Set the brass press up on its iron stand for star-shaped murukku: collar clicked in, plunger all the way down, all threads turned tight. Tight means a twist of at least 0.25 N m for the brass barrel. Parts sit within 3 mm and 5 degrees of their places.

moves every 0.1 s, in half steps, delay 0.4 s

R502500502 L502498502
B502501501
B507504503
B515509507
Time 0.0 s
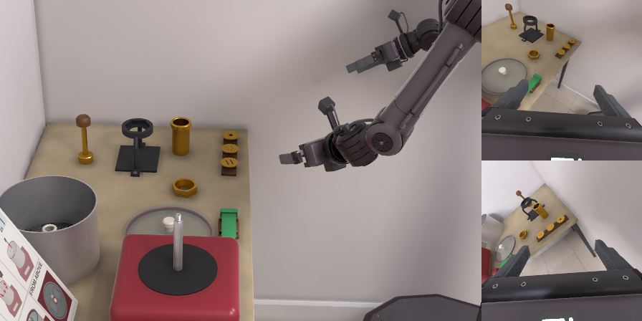C532 R587723728416554511537540584110e719670735 L546715609466555577589491546110e601607545

B522514510
R494500499 B529518514
B535522516
B540525519
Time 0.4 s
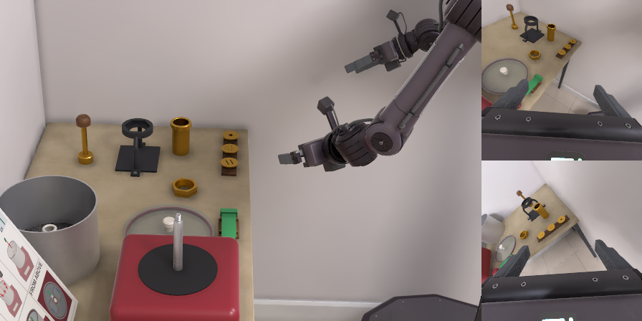C532 R585723728416554510536540584110e717670735 L545715609466555576588491546110e600607544

B544528521
B548531523
B552533525
B555535526
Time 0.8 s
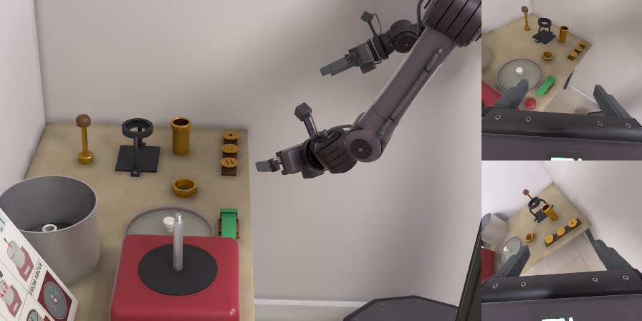C532 R565723721416554507532540586110e700670735 L531715600462555575586491550110e590607539

B556536527
B556536527
B556536527
B555535527
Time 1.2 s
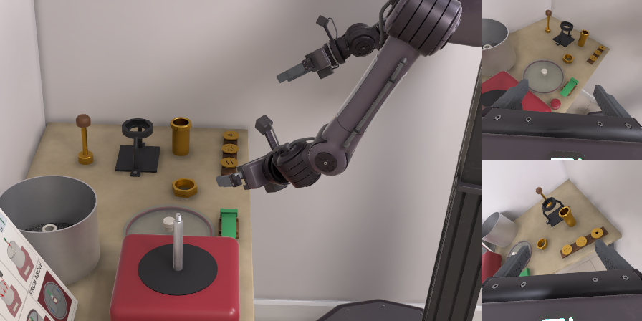C532 R535723708416554500526540588110e669670732 L510715585457555572582491556110e574607529

B553534526
B550532524
B547530522
B542526520
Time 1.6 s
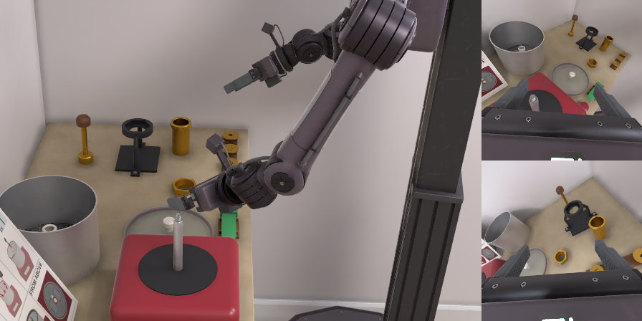C532 R501723691416554493518540590110e634670726 L487715566451555568577491563110e556607516

B537523518
B531519515
B525516512
B519511509
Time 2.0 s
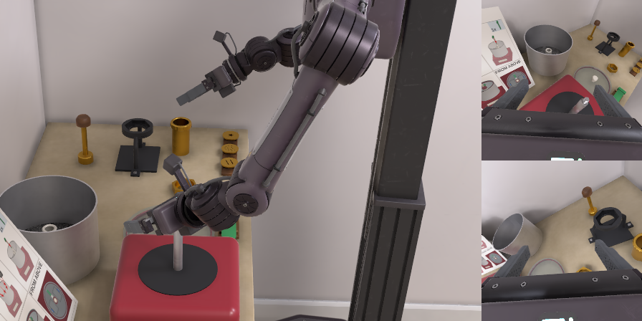C532 R474723673417554487512540591110e603670718 L469716548446555564572490568110e541607502

B511507505
B504503502
hold
hold
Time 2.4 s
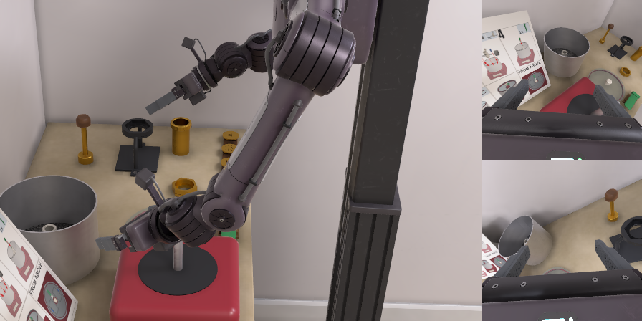C532 R458723662418554484508540592110e583670712 L459715537444555562569491572110e532606493

hold
hold
hold
R508514501503500493465
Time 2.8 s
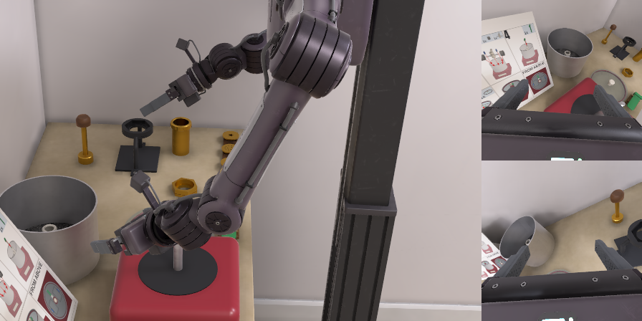C532 R457723660418554483507540592110e579670711 L458715535443555561569491572110e530606492

R521530504508502486500 L505498503
R534558508513502481500
R544584509514502477500
R551600511516502473500
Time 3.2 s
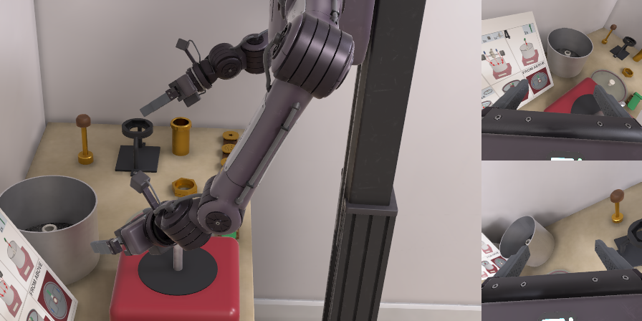C532 R456723660418555483507539592110e579670710 L457716535443555561569491572110e530607492

R551608515517502469500e493516473
R550610518519502466500e487522470
R546608520519502466500e479524471
R538596522517502469500e473524474
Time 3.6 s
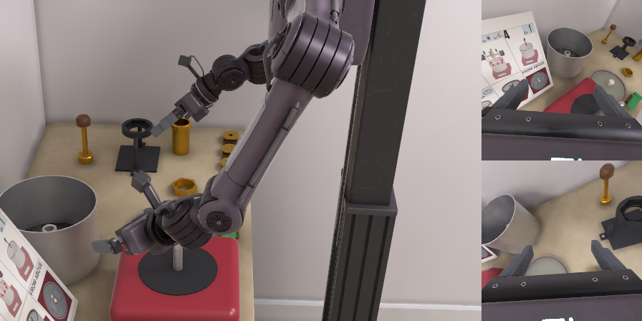C532 R464738662428568490514528595090e579672708 L458715535443555561569491572110e530607492

R530580521513502471500
R519556515510502478500
R510532508508500486500e475512496
R505514505e485506505
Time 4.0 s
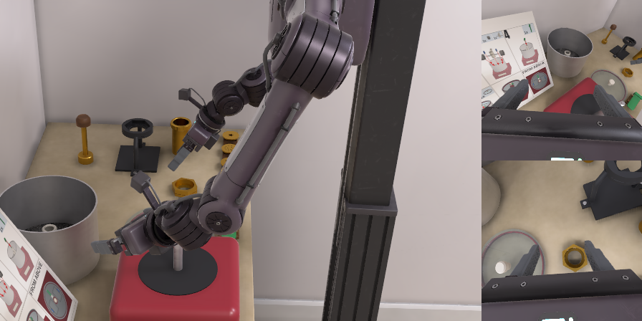C532 R474763665447585502520510597075e576676702 L458715535443555561569491572110e530607492

Re494502503
hold
hold
hold
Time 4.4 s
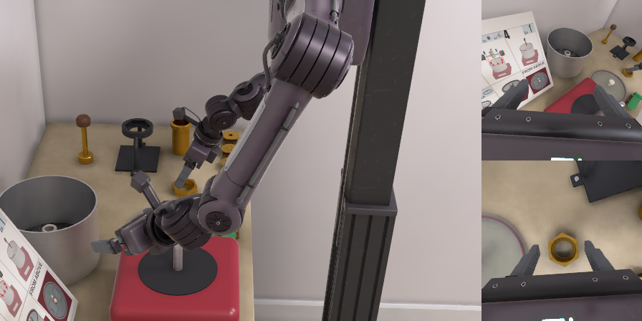C532 R477774668459591509521500598075e570680699 L458715535443555561569491572110e530607492

hold
R502498502
hold
R503500504
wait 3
R504508501500502500500
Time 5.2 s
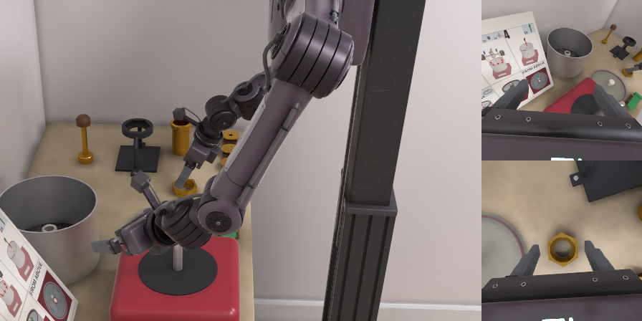C532 R478774668459591509521500598075e569680700 L458715535443555561569491572110e530607492

R506516501
R504522499
R502524500
R500518502
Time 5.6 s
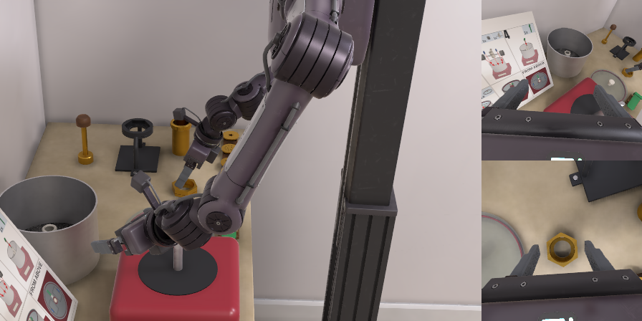C532 R478774668459591509522500598075e570680700 L458715535443555561569491572110e530607492

R502512502500500500470
hold
hold
hold
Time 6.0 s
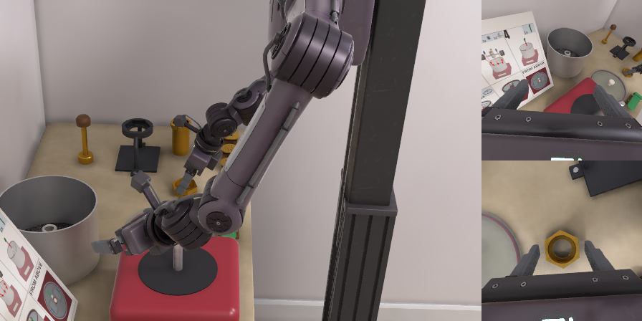C532 R478779668459591509522500597075e568681698 L458715535443555561569491572110e530607492

hold
hold
R500498502
R500484502
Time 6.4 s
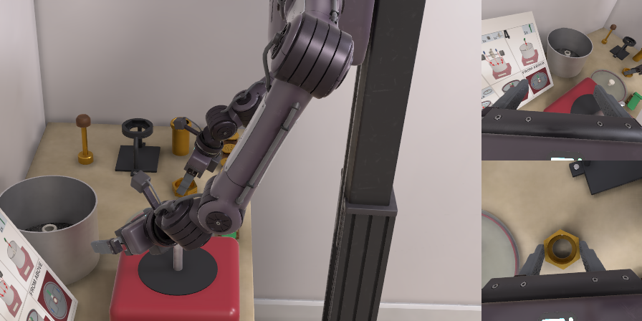C532 R478780668459591510522500597058e567681698 L458715535443555561569491572110e530607492

R499466504
R488440510500496500500
R471416521500494500500e498482547
R452412537498492500500e490484548
R436420552498492502500e491492528
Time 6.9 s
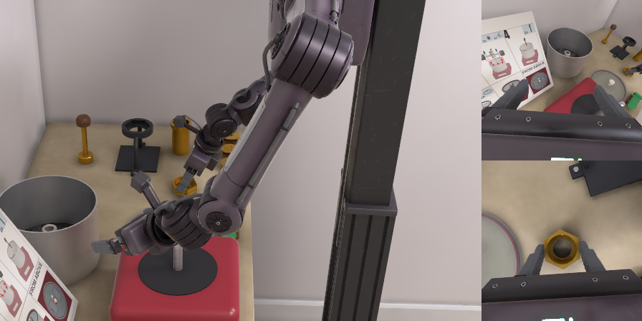C532 R478778668459591509522500597058e568681698 L458715535443555561569491572110e530607492

R427432561500490502500e489502506
R425442570500488502500e480512489
R429456579500488500500e470518481
R433470585500488500500e458520481
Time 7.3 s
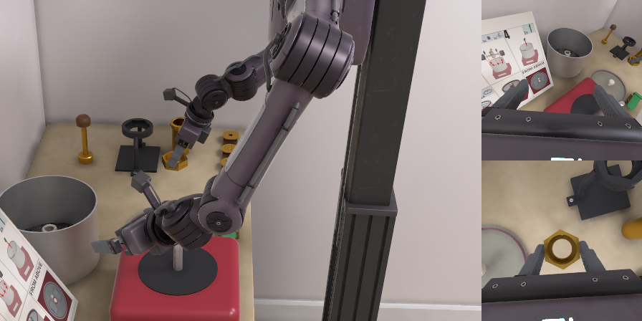C532 R470761674459591507518500598058e568678707 L458715535443555561569491572110e530607492

R447488580500488500500e454518490
R462500572500488500500e456512502
R478510548500490500500
R492512526500494500500
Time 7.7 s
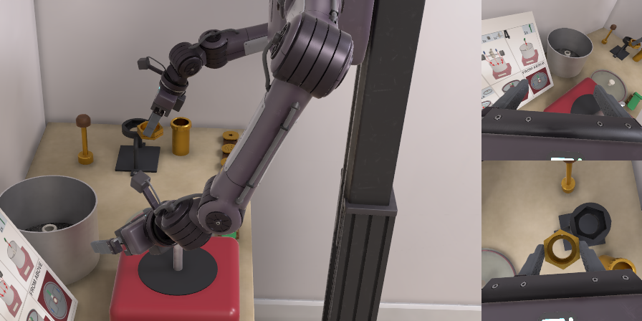C532 R453750690458591504509500600058e564680705 L458715535443555561569491572110e530607492

R500508510
hold
hold
hold
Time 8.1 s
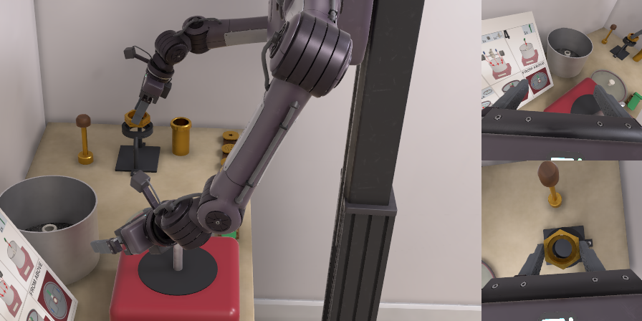C532 R445751703459591500501500600058e555682705 L457715535443555561569491572110e530607492

R504506501
R504514501500498500500
R502516502
R502514502
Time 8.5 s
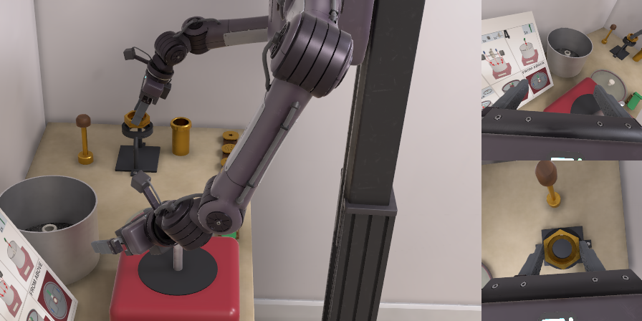C532 R445752703459591500500500600058e554682706 L458715535443555561569491572110e530607492

R504516499
R504516499
R506520501
R506528501
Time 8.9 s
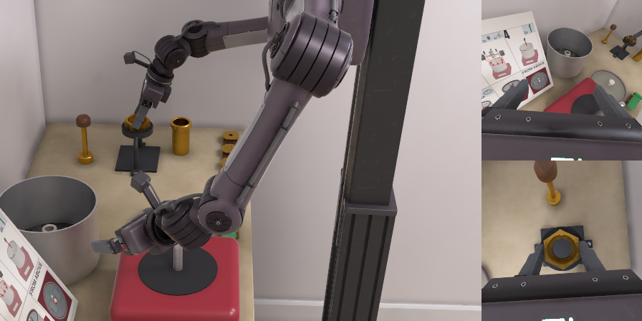C532 R445755704459591500500500600058e554682706 L458715535443555561569491572110e530607492

R506534501
R506536501
R506524501e496504490
R506514501
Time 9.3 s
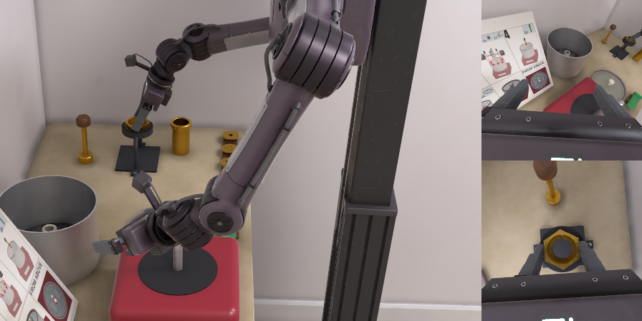C532 R445756703457590500500500600058e554682707 L458715535443555561569491572110e530607492

R504504501
R502498502499500496512
R502496502
hold
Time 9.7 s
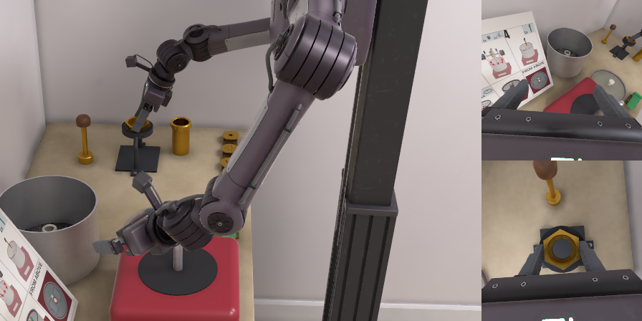C532 R445757703457590500499500600058e553682706 L458715535443555561569491572110e530607491

hold
hold
hold
hold
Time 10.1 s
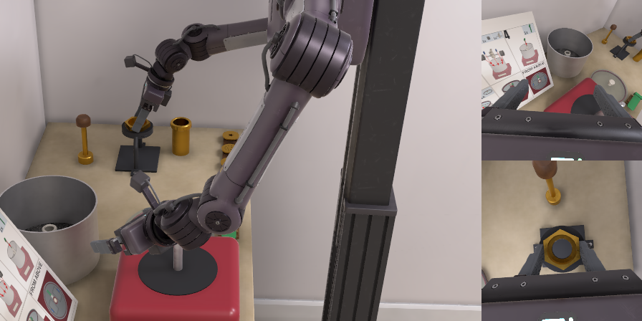C532 R445757703458591500499500600058e554682706 L457715535443555561569491572110e530607492

hold
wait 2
R504500499
hold
hold
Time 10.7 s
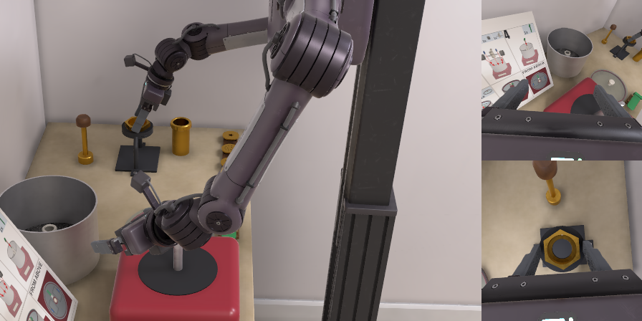C532 R445756703459591500499500600070e553682706 L458715535443555561569491572110e530607492

hold
R503484504500502500500
R509470507500504500491
R544474517500516500500e543496491
R580486531498528498500e573488485
R603498541498532498500e587476489
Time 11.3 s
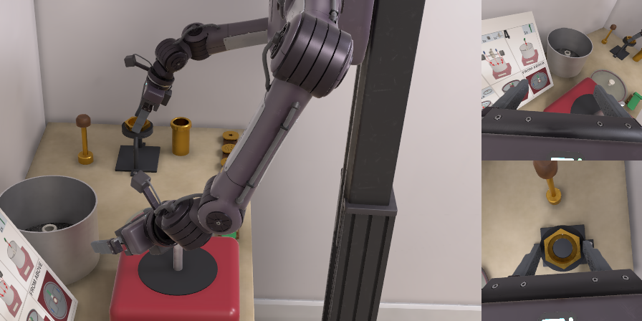C532 R445756703459591500499500600070e554682706 L458715535443555561569491572110e530607492

R608510548500530498500e586468491
R609518552500528498500e581464490
R605522553500528498500e575462487
R603528553500528500500e566462482
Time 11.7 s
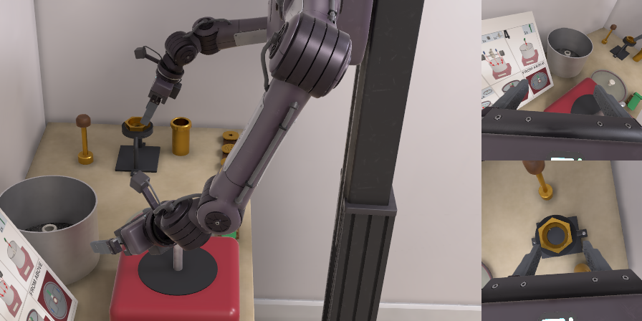C532 R454751707459591504512501599069e563680705 L457716535443555561569491572110e530607492

R601534554500526500500e555466480
R599542554500526498500e543472480
R592550553502526500500e529482481
R575556546502524500500e513494481
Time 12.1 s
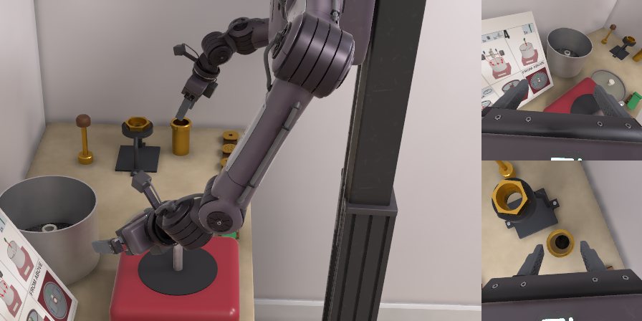C532 R478755718463592512534501594061e582672702 L458715535443555561569491572110e530607492

R552558532502520500500
R528546520502514500500
R512530508500508500500
R504514501
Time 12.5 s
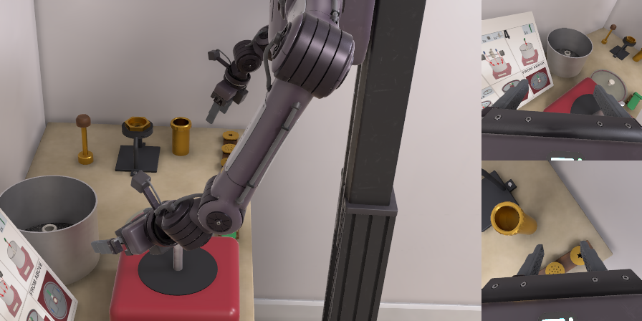C532 R500764730466592520552501585061e592666698 L458715535443555561569491572110e530607492

hold
hold
hold
R500512500
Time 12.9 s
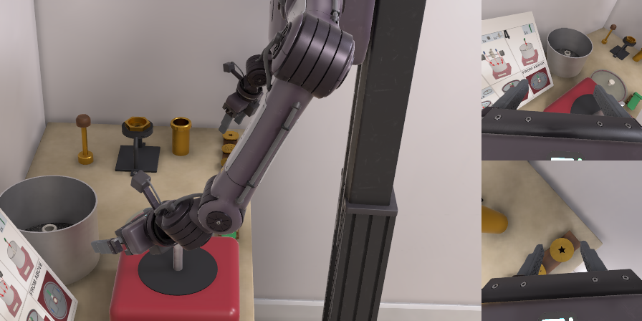C532 R507774734469592524561500579061e591668696 L458715535443555561569491572110e530607492

R500524500
R500524502
R502518502500500500473
R502510500
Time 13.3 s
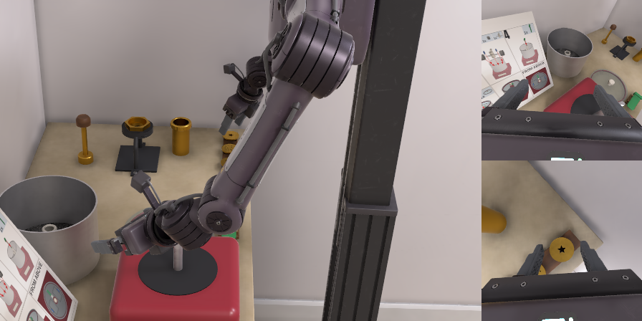C532 R507775734469592524561500579061e590668696 L458715535443555561569491572110e530607492

hold
R502500502
hold
hold
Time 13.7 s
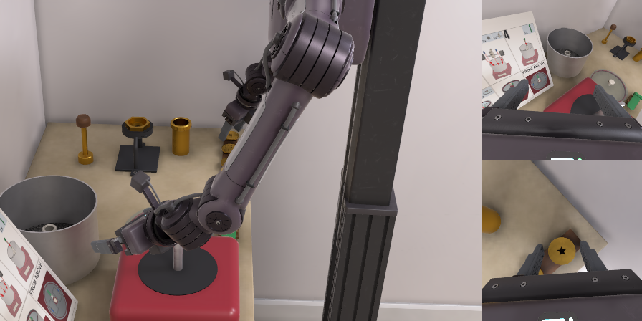C532 R507780734469592524562500579061e588670696 L458715535443555561569491572110e530607492

R500496502
R500484502
R498466498500498500500e515490495
R483440493500496500500e519486495
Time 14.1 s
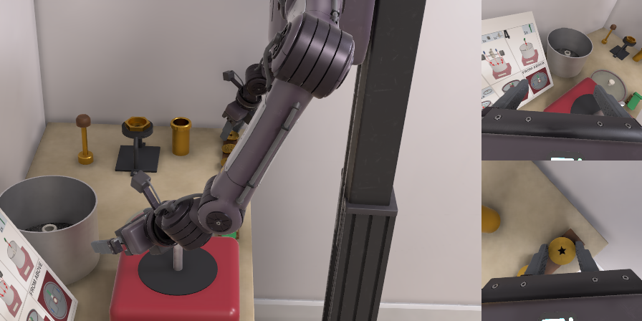C532 R507780734469592524561500579045e588670696 L458715535443555561569491572110e530607492

R463420484500494500500e516486501
R437422474500492500500e497500507
R415436464500490500500e475518508
R397452457502490500500e455532512
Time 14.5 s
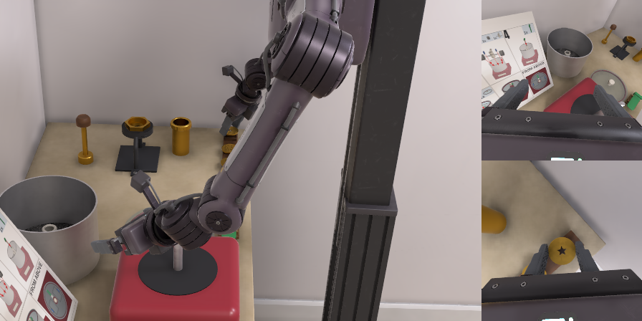C532 R506774733469592524561500579045e589669696 L458715535443555561569491572110e530607492

R393464456502490500500e442538514
R394470453500490500500e433540512
R396474451498490500500e426540509
R396476449498490502500e420536508
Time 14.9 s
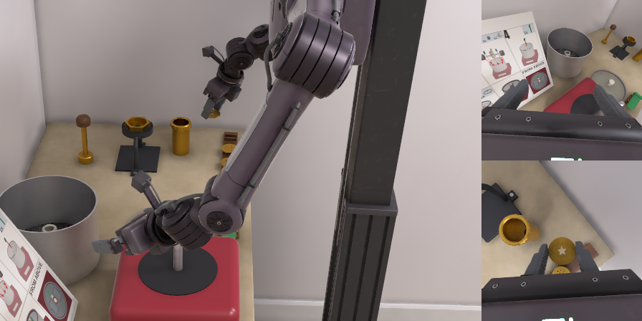C532 R490758727468592522555499583045e589669697 L458715535443555561569491572110e530607492

R398480449498488502500e416532505
R409486453498488500500e419526500
R424492460498490500500e428520496
R450502472498492500500e451512496
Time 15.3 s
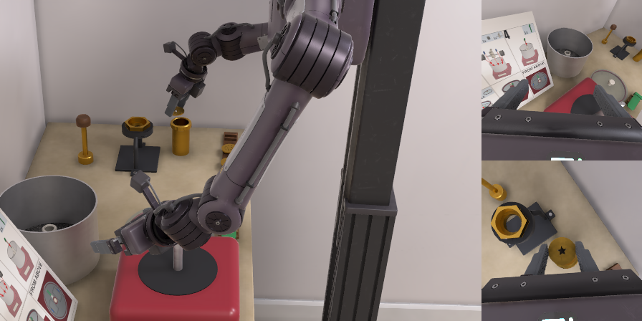C532 R466752715466592520549499587045e574678699 L457715535443555561569491572110e530607492

R477510486500494500500e473506499
R493508497500496502500
hold
hold
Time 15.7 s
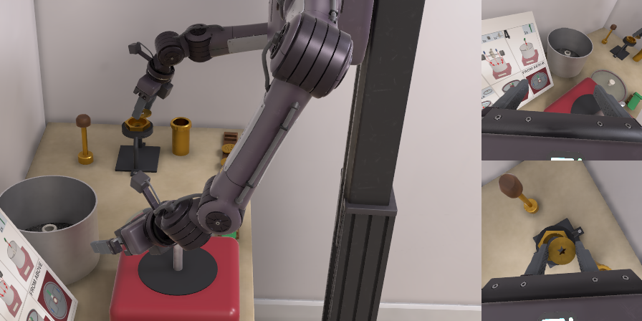C532 R446750705465592516541500591045e557684700 L457716535443555561569491572110e530607492

hold
R500506500
R500512500
R502512500498500500500
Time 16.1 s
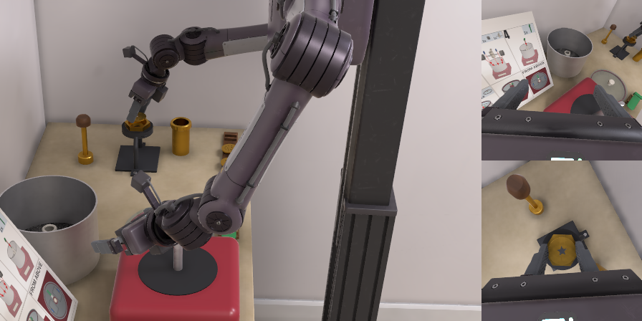C532 R445751704464592516539500592045e554684700 L458715535443555561569491572110e530607492

R502510502498500500512
hold
hold
hold
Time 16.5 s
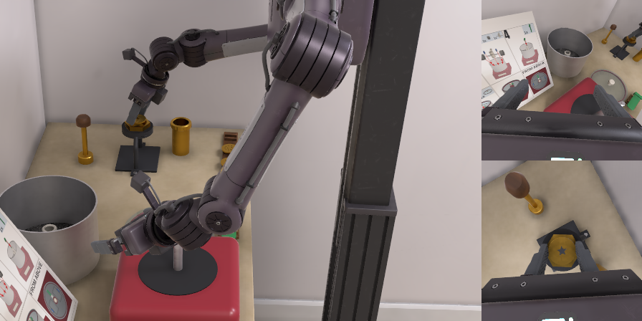C532 R444753704464592516539500592045e553684700 L458716535443555561569491572110e530607492

hold
hold
R504488501497502496500
R513480506494508491516
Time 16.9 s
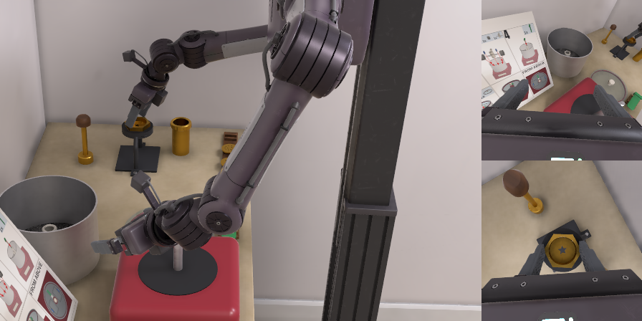C532 R444754704464592515539501592057e553684700 L458715535443555561569491572110e530607492

R540482519487516482500
R571492534481524473500
R594504540481526471500
R599512542483524472500
R587518536488518476500
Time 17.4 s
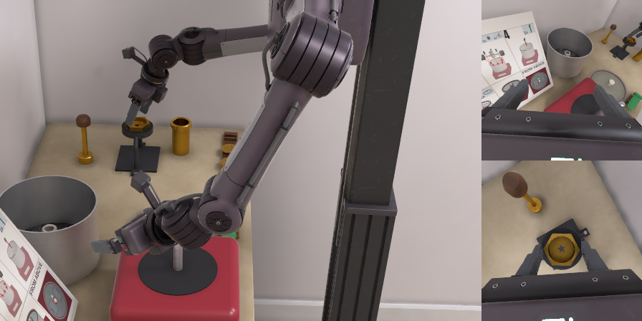C532 R445752704467593514542501591071e553685697 L458715535443555561569491572110e530607492

R570522526491514481500
R544522517494510487500
R520520509496506490500
R507512505
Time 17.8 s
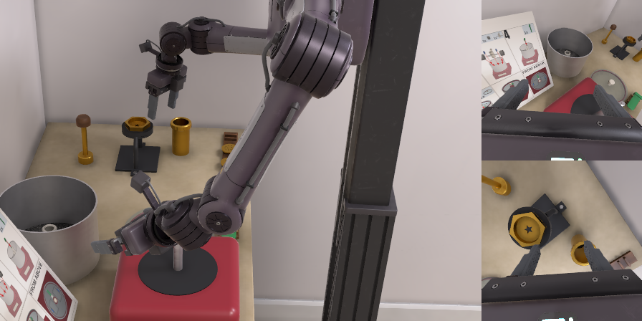C532 R464752712489599505558503581073e553687681 L458715535443555561569491572110e530607492

hold
hold
hold
R502516500500502500500
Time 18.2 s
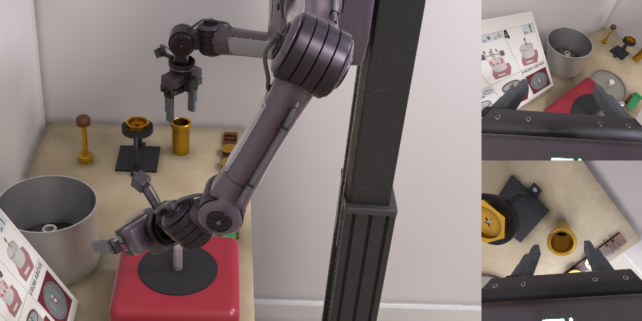C532 R474757716500600500565500576073e552688678 L458715535443555561569491572110e530607492

R502536500e506498511
R502550500e505498517
R502558500500500502500
R502558500
